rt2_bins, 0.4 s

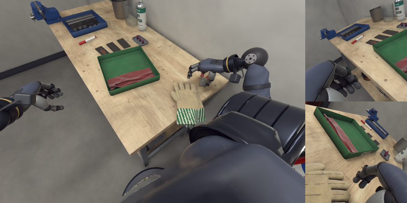R 320 -472 81, 19 7 -98, 93 31 20, 66, tips 15 7 124, 23 89 125, 6 87 125, -10 40 66, -21 39 60. L 509 61 159, 14 -36 -92, -94 25 -24, 36, tips 15 -21 124, 21 -73 126, 4 -73 125, -13 -73 122, -28 -75 109. Camera 107 -44 527, 45 -34 -82, -61 -80 0

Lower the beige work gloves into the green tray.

0 95 134 128 147 80 143 92 128 128 128 128 127 128 128 127 128 128 128 127 128 128 127 128 128 128 128 128 128 158 128 128 128 128 128 128 128 128 128 128 128 128 128 128 128
